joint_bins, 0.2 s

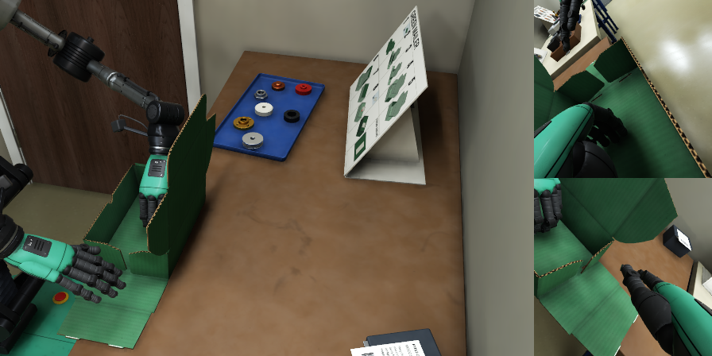R joints 23 68 -36 119 46 -54 31, 453 -250 868, -1 1 -100, 96 26 -1, 28, tips 58 103 74, 26 142 99, 4 150 105, -17 141 102, -39 120 89. L joints 44 21 -47 74 70 -69 -55, 504 32 797, 0 0 -100, -10 99 0, 57, tips 16 -10 124, 21 -82 125, 4 -80 125, -13 -83 121, -27 -85 109. Torso joints 287. Base. Camera 952 -808 1656, -18 75 -64, 97 23 0

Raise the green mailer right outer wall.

120 134 128 134 123 133 135 77 126 129 128 128 128 128 128 128 128 128 129 127 128 128 128 128 128 128 128 128 128 128 144 128 128 128 128 128 128 128 128 128 128 128 128 128 128 128 128 128 128 128
